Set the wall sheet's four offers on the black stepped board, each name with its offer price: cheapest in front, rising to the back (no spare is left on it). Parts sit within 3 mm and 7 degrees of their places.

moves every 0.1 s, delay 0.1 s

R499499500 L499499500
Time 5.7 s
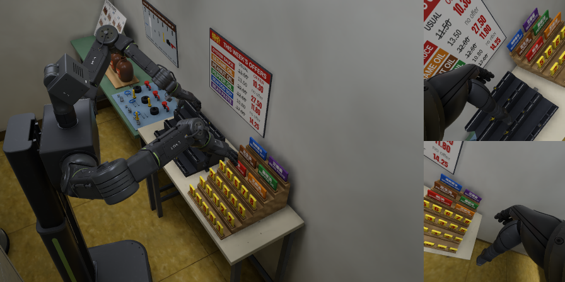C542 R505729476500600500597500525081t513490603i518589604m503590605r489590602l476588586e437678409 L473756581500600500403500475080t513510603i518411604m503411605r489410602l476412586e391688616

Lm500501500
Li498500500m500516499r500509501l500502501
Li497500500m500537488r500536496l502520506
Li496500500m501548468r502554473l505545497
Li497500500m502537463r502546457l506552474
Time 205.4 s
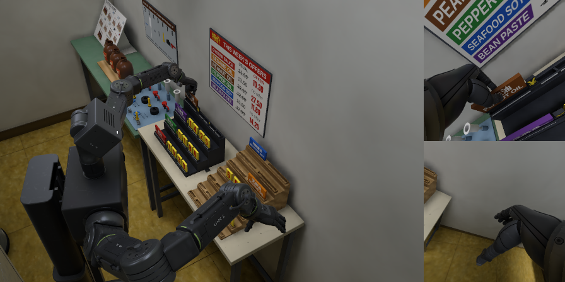C542 R537734415500600500598500518081t513490603i518589604m503590605r489590602l476588586e464683352 L475779644506600497415503448000t513472605i514455606m505463558r491465552l482466547e404730578

L499502499
L499503498
L500504498
L500504497499500499500
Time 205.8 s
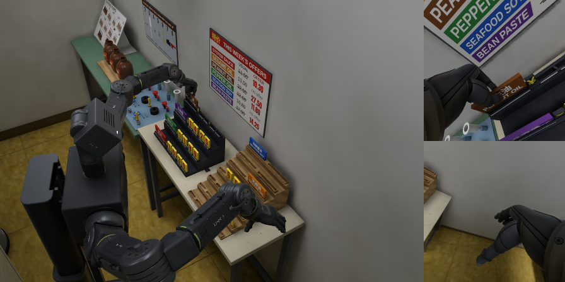C542 R537734415500600500598500518081t513490603i518589604m503590605r489590602l476588586e464683352 L475781644506600497415503448000t513472605i514455606m505463558r491465552l482466547e404731578

L500503498
L499503499498500498500
L498503500497500498500
L498504501497500498500
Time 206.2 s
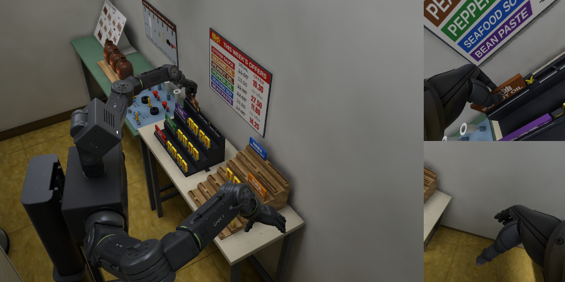C542 R537734415500600500598500518081t513490603i518589604m503590605r489590602l476588586e464683352 L475782644507600495415503448000t513472605i514455606m505463558r491465552l482466547e405731578

L498504501497500498500
L498504501
L498503500498500499500
hold
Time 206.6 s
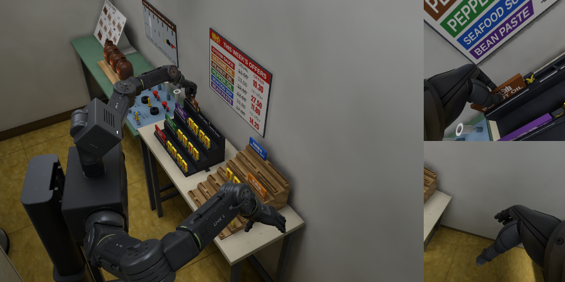C542 R537734415500600500598500518081t513490603i518589604m503590605r489590602l476588586e464683352 L475784645509599492415503448000t513472605i514455606m505463558r491465552l482466547e407731578

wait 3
Lt500496499
Lt500499500i500501500
Lt500501500i500499500
Lt500501500i500498500
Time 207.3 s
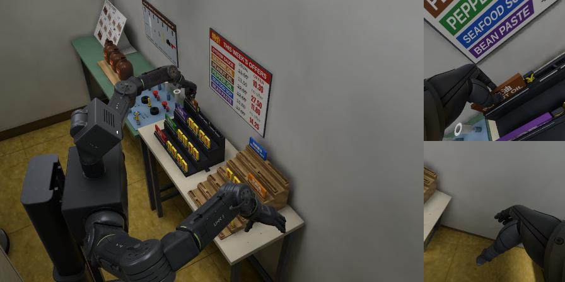C542 R537734415500600500598500518081t513490603i518589604m503590605r489590602l476588586e464683352 L474784645509599491415503448001t513472605i514455606m505463558r491465552l482466547e408732578

Lt500502500
Lt500502500i499496501
Lt501505500i499490500m500500501r500500501l500500501
Lt500507499i498486499m500500502r500500502
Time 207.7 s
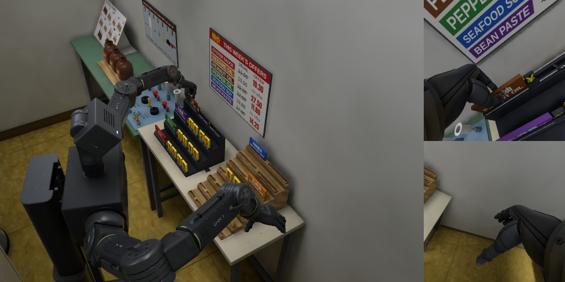C542 R537734415500600500598500518081t513490603i518589604m503590605r489590602l476588586e464683352 L474784645509599491415503448003t513475605i514455606m505463558r491465552l482466547e408732578

Lt500504500i499491499m500500503r500501502l500501502
L499498499t500501499r500501502l500501502
Lt500497500i500499500m500500502r500500502l500501502
L499497498i500501500r500500502
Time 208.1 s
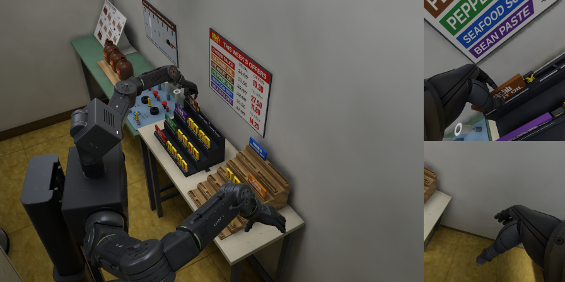C542 R537734415500600500598500518081t513490603i518589604m503590605r489590602l476588586e464683352 L474784645509599491415503448013t513480604i512443605m505463561r491466554l482467549e408732578

L499491498m500500501
L499484497501500500500
L501475492501500501500
L504471483
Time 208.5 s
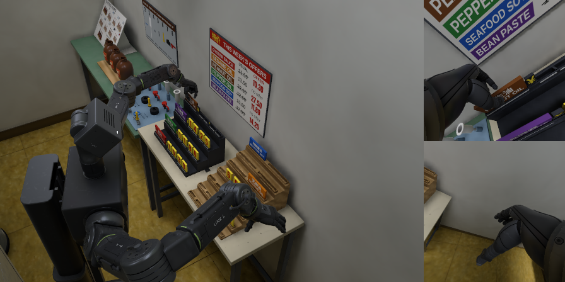C542 R537734415500600500598500518081t513490603i518589604m503590605r489590602l476588586e464683352 L474782645509599491415503448011t513477605i513444605m505463562r491466555l482467550e407731578

L507475467501500501500
L511484452502500501500
L514495439
L516504431501501501500
